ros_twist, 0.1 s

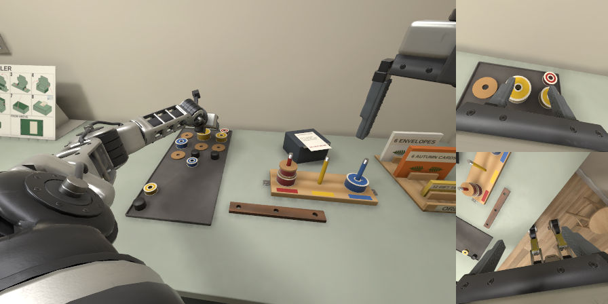R 399 64 321, 0 0 -100, 0 -100 0, 110. L 550 677 67, 64 46 -62, 58 -81 1, 64. Base. Head 48 34. Camera 100 65 449, 56 61 -56, 74 -67 0

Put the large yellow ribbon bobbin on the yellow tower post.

right_twist: {linear: {x: 0.000, y: 0.000, z: 0.000}, angular: {x: 0.00, y: 0.00, z: 0.00}}
right_gripper: {position: 0.110}
left_twist: {linear: {x: -0.009, y: 0.032, z: -0.018}, angular: {x: 0.00, y: 0.00, z: 0.00}}
left_gripper: {position: 0.064}
cmd_vel: {linear: {x: 0.000, y: 0.000}, angular: {z: 0.00}}
head: {pan: 0.00, tilt: 0.00}
